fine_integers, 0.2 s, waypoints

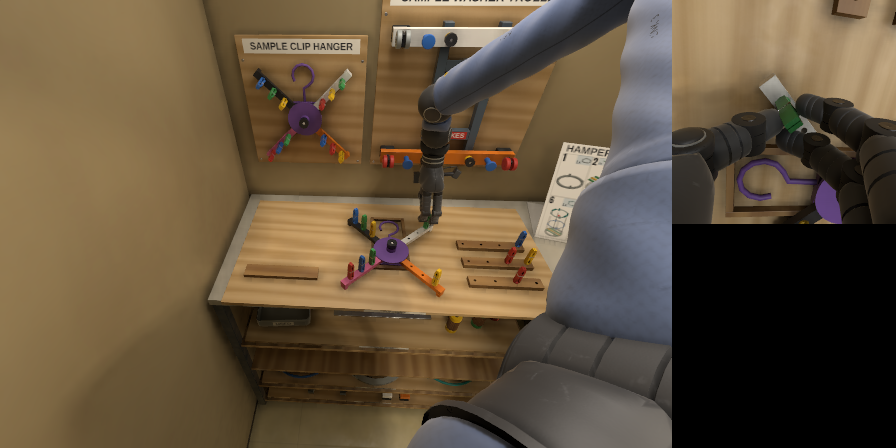R 620 -698 900, -13 2 -99, -84 53 12, 1, tips 0 -12 175, 15 19 179, -15 4 174. Base. Head -32 41. Camera 139 -66 1544, 63 -39 -67, -53 -85 -1
62036,-69754,89994,14655,-26553,-1242,69,0,-1177,17460,1517,1893,17920,-1517,390,17368,0,0,0,-5624,7200

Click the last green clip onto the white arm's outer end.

61858,-69821,90887,14632,-26562,-1252,2534,0,-2677,17560,1517,2493,17820,-1517,1990,17668,5,1,-1,-5633,7200
